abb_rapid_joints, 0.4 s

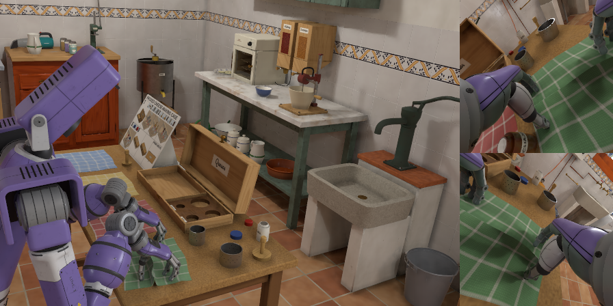R joints 32 15 -36 135 -14 -104 43, 391 -85 14, 1 0 -100, 98 -18 1, 66, tips 15 1 125, 21 70 124, 4 93 125, -13 82 122. L joints 38 24 -31 131 8 -91 31, 428 92 15, 2 0 -100, -98 18 -2, 68, tips 15 3 124, 21 -77 125, 4 -83 125, -13 -76 122. Torso joints 412. Base. Camera -67 -1202 877, 49 80 -35, 87 -49 8
T_ROB_R: MoveAbsJ [31.8,14.7,-36.0,135.3,-13.7,-103.7,43.3], vmax, fine, tool0;
T_ROB_R: g_MoveTo 65.6;
T_ROB_R: Set_thumb [14.8,0.9,124.7];
T_ROB_R: Set_index [20.9,69.8,123.9];
T_ROB_R: Set_middle [4.1,93.2,124.9];
T_ROB_R: Set_ring [-12.7,82.4,121.8];
T_ROB_L: MoveAbsJ [37.7,23.8,-31.4,130.9,8.4,-91.5,30.7], vmax, fine, tool0;
T_ROB_L: g_MoveTo 68.1;
T_ROB_L: Set_thumb [14.9,3.1,124.4];
T_ROB_L: Set_index [20.7,-76.7,125.4];
T_ROB_L: Set_middle [3.8,-83.4,125.1];
T_ROB_L: Set_ring [-12.6,-75.5,121.5];
Set_torso [411.9];
Set_base [0.0,0.0,0.0];

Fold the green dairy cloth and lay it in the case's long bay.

T_ROB_R: MoveAbsJ [31.6,14.9,-36.0,134.6,-13.8,-102.8,43.5], vmax, fine, tool0;
T_ROB_R: g_MoveTo 4.6;
T_ROB_R: Set_thumb [17.6,45.8,117.1];
T_ROB_R: Set_index [20.3,48.8,120.0];
T_ROB_R: Set_middle [4.2,71.5,123.8];
T_ROB_R: Set_ring [-12.6,70.6,121.8];
T_ROB_L: MoveAbsJ [37.5,23.8,-31.5,130.4,8.2,-91.0,30.8], vmax, fine, tool0;
T_ROB_L: g_MoveTo 7.1;
T_ROB_L: Set_thumb [17.3,-42.1,117.9];
T_ROB_L: Set_index [20.7,-53.7,120.0];
T_ROB_L: Set_middle [3.8,-66.9,122.6];
T_ROB_L: Set_ring [-12.6,-68.9,121.8];
Set_base [-0.3,0.1,0.0];
